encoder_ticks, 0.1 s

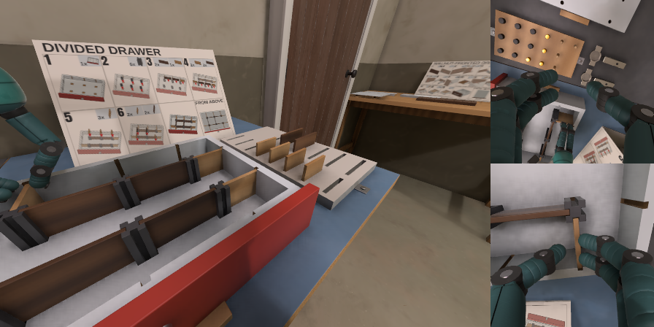R joints 107 12 -87 60 102 -77 -28, 484 123 62, -1 4 -100, -10 99 4, 13, tips 0 -16 145, 12 15 147, -12 15 147. L joints 107 97 -81 110 -69 94 61, 392 367 235, 0 -1 -100, 91 41 0, 31, tips 0 25 145, 12 -23 147, -12 -23 147. Torso joints 473. Base. Head -30 30. Camera 186 -45 190, 75 -44 -50, -50 -86 0
3265,2182,1058,2726,3209,1167,1732,13,0,-16,145,12,15,147,-12,15,147,3267,3151,1131,3304,1264,3123,2744,31,0,25,145,12,-23,147,-12,-23,147,473,0,0,2048,1704,2389

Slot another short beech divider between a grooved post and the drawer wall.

3279,2271,1041,2832,3225,1177,1850,16,0,-17,145,12,16,147,-12,15,147,3268,3151,1131,3304,1264,3123,2745,31,0,25,145,12,-24,147,-12,-24,147,473,0,0,2048,1705,2389
